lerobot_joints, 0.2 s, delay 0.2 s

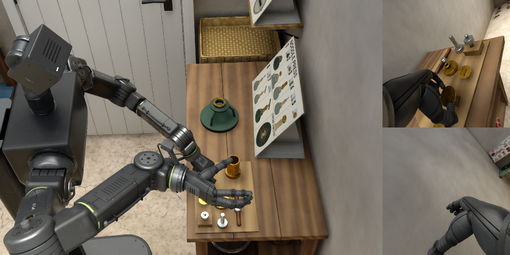R joints -8 125 21 135 -153 71 15, 525 -304 626, 96 27 -4, 27 -96 2, 81, tips 13 -10 103, 18 89 104, 3 90 105, -11 90 102, -24 88 86. L joints 25 33 -56 94 29 -47 16, 478 91 38, 0 0 -100, -81 58 0, 21, tips 14 -16 91, 14 -62 91, 5 -37 56, -8 -34 50, -18 -34 46. Torso joints 852. Base. Camera 410 -873 1473, 2 65 -76, 100 -8 -4
{"right_j1.pos": -8.3, "right_j2.pos": 124.5, "right_j3.pos": 21.1, "right_j4.pos": 135.1, "right_j5.pos": -152.6, "right_j6.pos": 71.1, "right_j7.pos": 14.9, "right_grip.pos": 100, "right_thumb_x.pos": 12.5, "right_thumb_y.pos": -10.4, "right_thumb_z.pos": 103.3, "right_index_x.pos": 17.8, "right_index_y.pos": 89.0, "right_index_z.pos": 104.3, "right_middle_x.pos": 3.3, "right_middle_y.pos": 89.6, "right_middle_z.pos": 105.3, "right_ring_x.pos": -10.6, "right_ring_y.pos": 89.9, "right_ring_z.pos": 102.2, "right_little_x.pos": -23.7, "right_little_y.pos": 87.9, "right_little_z.pos": 85.8, "left_j1.pos": 24.8, "left_j2.pos": 33.1, "left_j3.pos": -56.2, "left_j4.pos": 94.1, "left_j5.pos": 28.9, "left_j6.pos": -46.8, "left_j7.pos": 16.4, "left_grip.pos": 26, "left_thumb_x.pos": 13.9, "left_thumb_y.pos": -15.7, "left_thumb_z.pos": 90.7, "left_index_x.pos": 13.7, "left_index_y.pos": -61.8, "left_index_z.pos": 91.2, "left_middle_x.pos": 5.4, "left_middle_y.pos": -36.5, "left_middle_z.pos": 56.4, "left_ring_x.pos": -7.9, "left_ring_y.pos": -34.5, "left_ring_z.pos": 50.5, "left_little_x.pos": -17.9, "left_little_y.pos": -33.9, "left_little_z.pos": 45.6, "t1.pos": 851.6, "forward.pos": 0.0, "left.pos": 0.0, "turn_left.pos": 0.0}

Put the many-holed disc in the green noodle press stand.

{"right_j1.pos": -8.3, "right_j2.pos": 124.5, "right_j3.pos": 21.1, "right_j4.pos": 135.2, "right_j5.pos": -152.6, "right_j6.pos": 71.1, "right_j7.pos": 14.9, "right_grip.pos": 100, "right_thumb_x.pos": 12.5, "right_thumb_y.pos": -10.3, "right_thumb_z.pos": 103.3, "right_index_x.pos": 17.8, "right_index_y.pos": 89.0, "right_index_z.pos": 104.3, "right_middle_x.pos": 3.3, "right_middle_y.pos": 89.6, "right_middle_z.pos": 105.3, "right_ring_x.pos": -10.6, "right_ring_y.pos": 89.9, "right_ring_z.pos": 102.2, "right_little_x.pos": -23.7, "right_little_y.pos": 87.8, "right_little_z.pos": 85.8, "left_j1.pos": 28.0, "left_j2.pos": 43.4, "left_j3.pos": -52.7, "left_j4.pos": 98.2, "left_j5.pos": 40.9, "left_j6.pos": -47.4, "left_j7.pos": 11.8, "left_grip.pos": 7, "left_thumb_x.pos": 13.9, "left_thumb_y.pos": -20.7, "left_thumb_z.pos": 89.7, "left_index_x.pos": 14.7, "left_index_y.pos": -56.7, "left_index_z.pos": 90.2, "left_middle_x.pos": 5.4, "left_middle_y.pos": -36.5, "left_middle_z.pos": 56.9, "left_ring_x.pos": -8.1, "left_ring_y.pos": -33.8, "left_ring_z.pos": 51.1, "left_little_x.pos": -17.6, "left_little_y.pos": -33.9, "left_little_z.pos": 45.6, "t1.pos": 851.7, "forward.pos": -0.2, "left.pos": 0.1, "turn_left.pos": 0.0}
